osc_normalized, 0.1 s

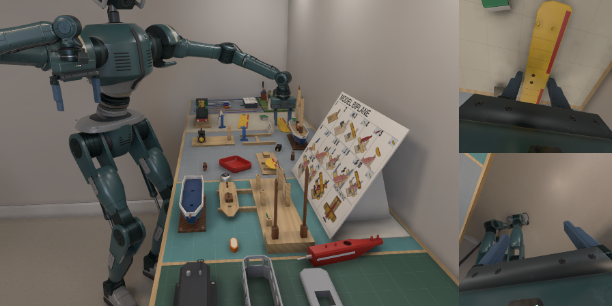R 284 -352 267, 0 0 -100, 0 -100 0, 110. L 444 575 13, 0 1 -100, 78 62 1, 51. Base. Camera 1283 -959 500, -57 75 -34, 80 60 -2

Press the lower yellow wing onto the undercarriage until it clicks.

[0.000, 0.000, 0.000, 0.000, 0.000, 0.000, -1.00, 0.000, 0.000, 0.000, 0.000, 0.000, 0.000, 0.34, 0.000, 0.000, 0.000]
